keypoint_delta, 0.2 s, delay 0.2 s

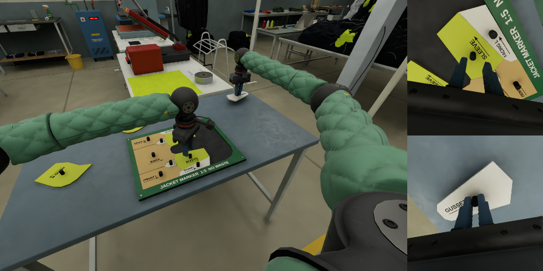R 206 484 985, 0 100 0, -95 0 -32, 12. L -59 476 489, 0 100 -1, -44 0 -90, 30. Base. Camera 528, 0 64 77, 100 0 0

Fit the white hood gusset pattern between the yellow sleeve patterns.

R462477441484501504515501497 L419483488 B500500500
